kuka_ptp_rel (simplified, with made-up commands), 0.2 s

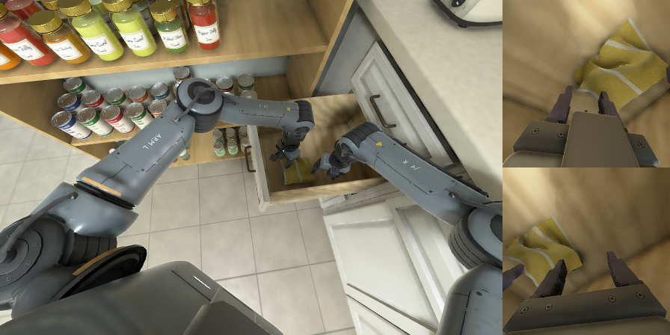R joints 95 10 -125 70 -59 17 -41, 567 -109 514, -1 0 -100, 24 -97 0, 75. L joints 84 9 -109 64 -68 8 120, 543 60 490, -7 -6 -100, -44 -89 8, 50. Torso joints 317. Base. Head 31 69. Camera 208 29 1184, 31 19 -93, 52 -85 0

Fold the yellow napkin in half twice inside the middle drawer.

L: PTP_REL {A1 0.87, A2 0.29, A3 0.15, A4 0.35, A5 -0.67, A6 0.53, A7 -1.01}
